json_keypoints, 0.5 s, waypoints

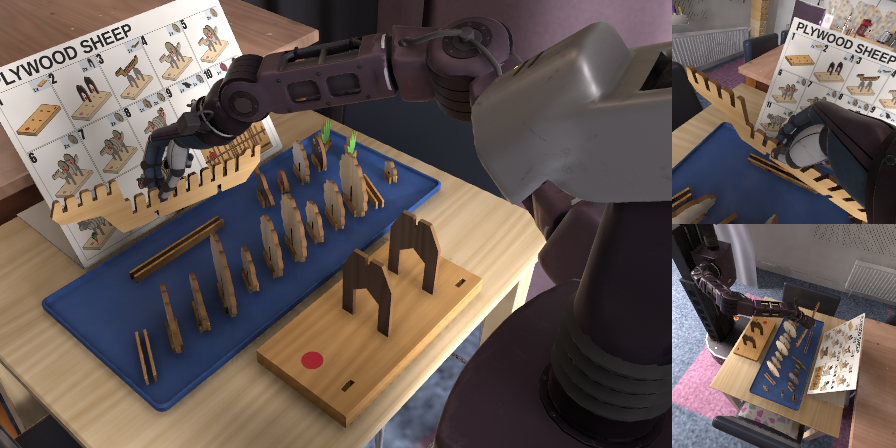R 663 -118 153, 1 42 -91, 100 0 1, 1, tips 13 33 104, 19 47 103, 3 46 101, -8 34 55, -18 33 50. Base. Camera 13 277 712, 50 -58 -65, -75 -66 0
{"arm": {"points": [662.1, -168.9, 262.0, 652.8, -117.9, 153.3, 673.8, -118.0, 153.5], "thumb": [13.4, 32.9, 104.4], "index": [18.5, 47.2, 102.9], "middle": [3.3, 45.8, 101.4], "ring": [-8.3, 33.8, 55.5], "little": [-18.1, 32.7, 50.0]}, "base": [0.0, 0.0, 0.000]}

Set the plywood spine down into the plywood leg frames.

{"arm": {"points": [555.8, -207.7, 291.1, 544.7, -156.7, 182.6, 565.2, -156.3, 182.5], "thumb": [12.6, 40.9, 101.5], "index": [18.1, 43.2, 101.4], "middle": [3.8, 43.9, 100.3], "ring": [-8.3, 34.1, 55.7], "little": [-18.0, 32.9, 50.2]}, "base": [-0.2, 0.0, 0.000]}
